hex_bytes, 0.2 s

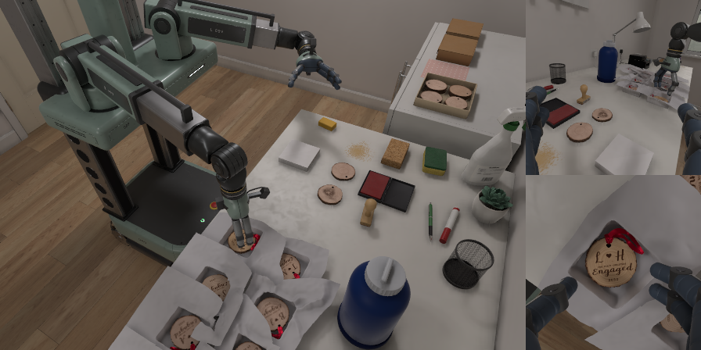R -81 772 544, 2 100 0, 31 -1 -95, 73, tips 0 -45 145, 12 44 147, -12 44 146. L 145 629 991, 5 7 -100, -100 -5 -6, 126, tips 0 75 145, 12 -74 147, -12 -74 147. Camera 846, -2 73 69, 100 3 0

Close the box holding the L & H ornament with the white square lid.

86A79B7557C086187415980070F8018008DA8018008D38017F97E47DB800800800000800800800800800800800800800
